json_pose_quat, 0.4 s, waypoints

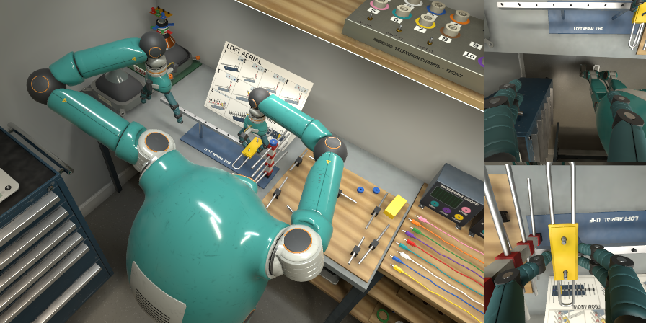R 423 148 134, 0 1 -100, -6 100 1, 37, tips 0 -28 145, 12 26 146, -12 26 146. L 215 377 333, 0 0 -100, 0 -100 0, 126, tips 0 75 145, 12 -74 147, -12 -74 147. Base. Camera -361 -315 1186, 52 34 -78, 60 -80 6
{"right": {"position": [0.423, 0.148, 0.134], "rotation": [0.003, -0.028, 1.000, 0.005], "gripper": 0.037, "thumb": [0.000, -0.028, 0.145], "index": [0.012, 0.026, 0.146], "middle": [-0.012, 0.026, 0.146]}, "left": {"position": [0.215, 0.377, 0.333], "rotation": [0.001, -1.000, 0.000, 0.001], "gripper": 0.126, "thumb": [0.000, 0.075, 0.145], "index": [0.012, -0.074, 0.147], "middle": [-0.012, -0.074, 0.147]}, "base": [0.000, 0.000, 0.000]}

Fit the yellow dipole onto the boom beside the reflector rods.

{"right": {"position": [0.423, 0.148, 0.133], "rotation": [0.002, -0.028, 1.000, 0.004], "gripper": 0.042, "thumb": [0.000, -0.031, 0.145], "index": [0.012, 0.029, 0.146], "middle": [-0.012, 0.029, 0.146]}, "left": {"position": [0.215, 0.378, 0.334]}}
